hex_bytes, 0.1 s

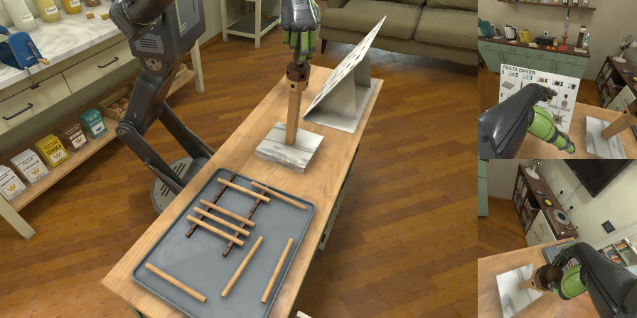R 148 334 720, 0 100 1, 14 1 -99, 28, tips 14 26 124, 24 68 125, 6 69 125, -10 43 56, -22 42 51. L 182 345 979, 1 76 -65, -100 1 -1, 96, tips 15 12 123, 21 -106 124, 4 -106 125, -13 -107 122, -28 -104 102. Base. Camera 1486, -2 70 72, 100 3 0

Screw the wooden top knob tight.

8008008008007FD811DCC8008008008008008008008008008008008008008008007FD7FF7FD800800800000800800800800800800800800800800800800800800800800800800
